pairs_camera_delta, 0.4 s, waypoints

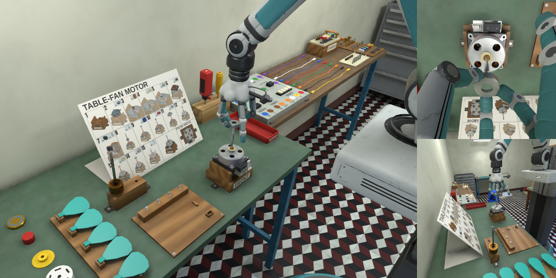R 81 -54 1024, -4 82 57, -99 -10 7, 27, tips 0 -21 146, 90 -29 145, 13 18 146, -13 18 147, -95 -31 143. Base. Camera 761, 4 -82 -57

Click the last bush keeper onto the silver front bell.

position x=+0 y=+26 z=+18 grip=-15 thumb thumb_x=+0 thumb_y=+15 thumb_z=-8 index index_x=+0 index_y=+0 index_z=+0 middle middle_x=-9 middle_y=-10 middle_z=-7 ring ring_x=+9 ring_y=-11 ring_z=-7 little little_x=-5 little_y=-2 little_z=-4 | base forward=+0 left=+0 turn_left=+0.0
